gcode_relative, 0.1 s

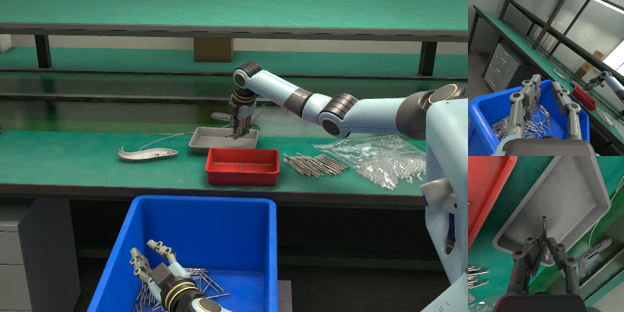R 539 -761 58, 14 -32 -94, 63 -70 33, 4. L 675 29 151, 55 -83 2, -71 -45 54, 20. Camera 457 991 822, 5 -90 -43, -100 -5 0

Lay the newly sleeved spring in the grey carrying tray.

T1 G91 G1 X1.0 Y-1.7 Z-8.3 A0.0 B0.0 C0.0 S0.0
